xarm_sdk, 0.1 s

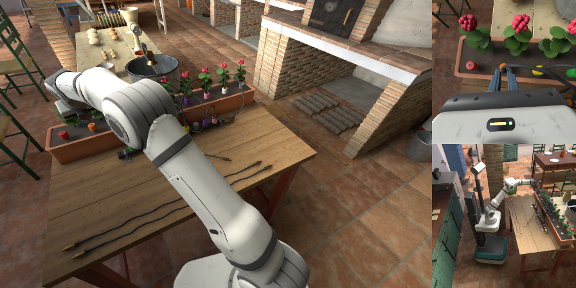R 700 473 994, 52 23 -82, 39 -92 0, 13. Base. Camera 3 132 1446, 68 -16 -71, -23 -97 0
arm.set_servo_cartesian([699.6, 472.7, 993.8, -179.7, -34.8, 22.7])
arm.set_gripper_position(101)
base.move(0.0, 0.0, 0.0)

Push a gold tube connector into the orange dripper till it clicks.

arm.set_servo_cartesian([712.6, 478.8, 981.8, -179.9, -35.0, 23.0])
arm.set_gripper_position(3)
base.move(-0.1, 0.0, 0.0)
